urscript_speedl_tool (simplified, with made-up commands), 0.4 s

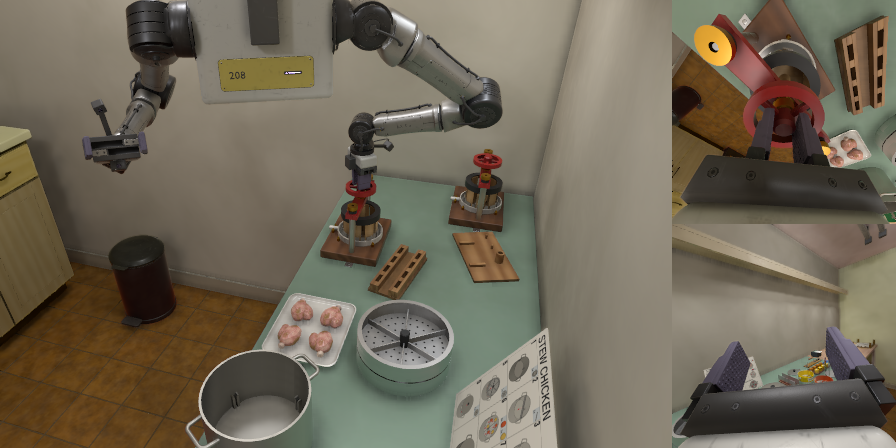R -455 427 967, 41 -49 -77, -90 -9 -42, 94. L 76 720 1348, 0 100 0, 40 0 -91, 26. Base. Camera 1757, 0 54 84, 100 0 0

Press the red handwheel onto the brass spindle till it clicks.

right: speedl(in_tool([0.000, 0.000, 0.000, 0.00, 0.00, 0.00]), a=5)
right: rq_move(0)
left: speedl(in_tool([0.000, 0.000, 0.021, 0.00, 0.00, 0.00]), a=5)
left: rq_move(254)
set_base([0.000, 0.000, 0.000])
